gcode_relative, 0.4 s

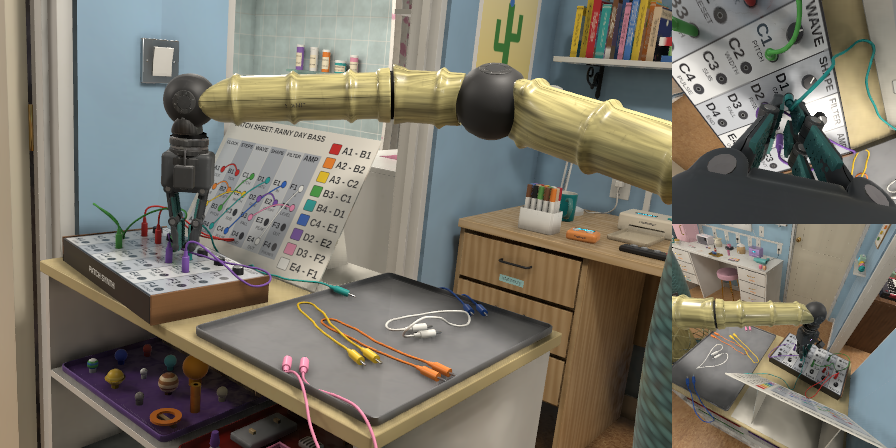R 955 69 909, 1 0 -100, -66 -75 0, 12. Base. Camera -20 678 1217, 69 -68 -23, -69 -72 8

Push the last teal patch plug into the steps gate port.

G91 G1 X-0.6 Y-0.5 Z31.6 A0.5 B0.5 C0.5 S12.0
